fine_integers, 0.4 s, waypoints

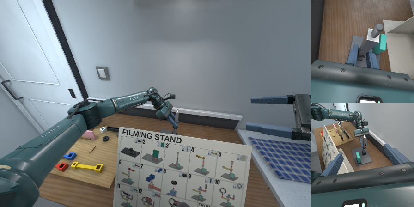R 417 -206 351, 47 80 -37, 88 -42 21, 110. L 561 5 137, -13 -70 -71, -98 19 -1, 22. Base. Camera 117 20 532, 83 19 -53, 22 -97 0
41747,-20642,35113,-18477,-13579,-14218,11000,56104,508,13668,15583,-19013,6529,2235,0,0,0

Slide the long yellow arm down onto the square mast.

41699,-20653,35057,-18471,-13578,-14226,11000,56025,619,14334,15624,-19029,6455,2637,-20,17,-1
